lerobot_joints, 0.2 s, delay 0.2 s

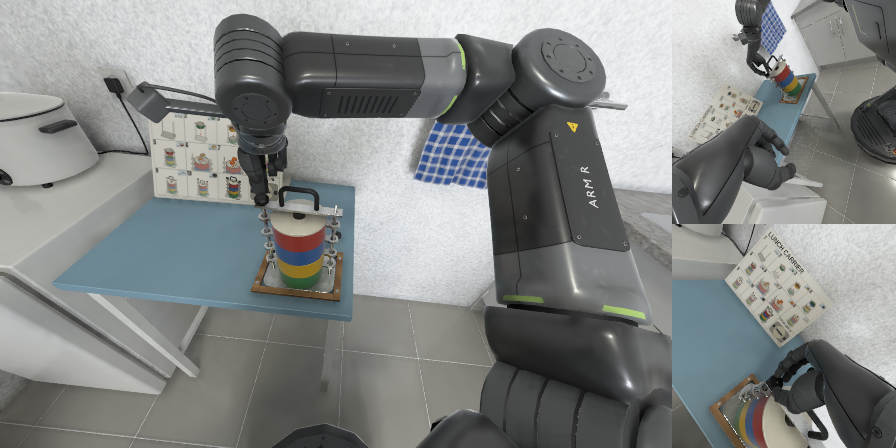R joints 137 34 -105 108 86 -84 85, 504 -122 1040, -1 0 -100, 97 -23 -1, 13, tips 15 33 124, 24 60 125, 7 61 126, -10 40 66, -21 39 59. L joints 135 73 -91 95 132 -96 -40, 392 336 1103, 0 -1 -100, -25 97 -1, 5, tips 15 -32 124, 15 -62 126, 6 -43 74, -10 -40 66, -22 -39 59. Torso joints 192. Base. Head -31 35. Camera 143 -45 1282, 61 -43 -67, -52 -85 8
{"right_j1.pos": 137.0, "right_j2.pos": 34.0, "right_j3.pos": -104.8, "right_j4.pos": 108.2, "right_j5.pos": 85.6, "right_j6.pos": -84.4, "right_j7.pos": 85.4, "right_grip.pos": 13, "right_thumb_x.pos": 15.3, "right_thumb_y.pos": 32.9, "right_thumb_z.pos": 124.2, "right_index_x.pos": 23.9, "right_index_y.pos": 60.2, "right_index_z.pos": 125.3, "right_middle_x.pos": 6.7, "right_middle_y.pos": 61.1, "right_middle_z.pos": 126.2, "right_ring_x.pos": -9.6, "right_ring_y.pos": 40.5, "right_ring_z.pos": 66.0, "right_little_x.pos": -21.0, "right_little_y.pos": 39.5, "right_little_z.pos": 59.4, "left_j1.pos": 134.7, "left_j2.pos": 73.5, "left_j3.pos": -90.5, "left_j4.pos": 94.5, "left_j5.pos": 132.4, "left_j6.pos": -95.9, "left_j7.pos": -40.4, "left_grip.pos": 6, "left_thumb_x.pos": 15.4, "left_thumb_y.pos": -32.2, "left_thumb_z.pos": 124.4, "left_index_x.pos": 15.3, "left_index_y.pos": -61.7, "left_index_z.pos": 125.8, "left_middle_x.pos": 6.3, "left_middle_y.pos": -43.4, "left_middle_z.pos": 74.5, "left_ring_x.pos": -9.7, "left_ring_y.pos": -40.2, "left_ring_z.pos": 65.9, "left_little_x.pos": -21.5, "left_little_y.pos": -39.4, "left_little_z.pos": 59.5, "t1.pos": 191.7, "forward.pos": 0.0, "left.pos": 0.0, "turn_left.pos": 0.0, "pan.pos": -31.4, "tilt.pos": 34.6}

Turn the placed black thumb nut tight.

{"right_j1.pos": 126.6, "right_j2.pos": 46.4, "right_j3.pos": -94.5, "right_j4.pos": 104.9, "right_j5.pos": 98.4, "right_j6.pos": -66.1, "right_j7.pos": 24.2, "right_grip.pos": 13, "right_thumb_x.pos": 15.4, "right_thumb_y.pos": 32.9, "right_thumb_z.pos": 124.2, "right_index_x.pos": 23.5, "right_index_y.pos": 60.2, "right_index_z.pos": 125.2, "right_middle_x.pos": 6.7, "right_middle_y.pos": 61.2, "right_middle_z.pos": 126.1, "right_ring_x.pos": -9.6, "right_ring_y.pos": 40.5, "right_ring_z.pos": 66.2, "right_little_x.pos": -21.7, "right_little_y.pos": 39.5, "right_little_z.pos": 58.9, "left_j1.pos": 134.5, "left_j2.pos": 73.5, "left_j3.pos": -90.6, "left_j4.pos": 94.3, "left_j5.pos": 132.4, "left_j6.pos": -96.0, "left_j7.pos": -40.6, "left_grip.pos": 6, "left_thumb_x.pos": 15.2, "left_thumb_y.pos": -31.7, "left_thumb_z.pos": 124.5, "left_index_x.pos": 15.3, "left_index_y.pos": -61.6, "left_index_z.pos": 125.8, "left_middle_x.pos": 6.1, "left_middle_y.pos": -43.5, "left_middle_z.pos": 74.4, "left_ring_x.pos": -9.8, "left_ring_y.pos": -40.2, "left_ring_z.pos": 66.6, "left_little_x.pos": -21.2, "left_little_y.pos": -38.7, "left_little_z.pos": 59.7, "t1.pos": 191.8, "forward.pos": 0.0, "left.pos": 0.0, "turn_left.pos": 0.0, "pan.pos": -31.4, "tilt.pos": 34.6}
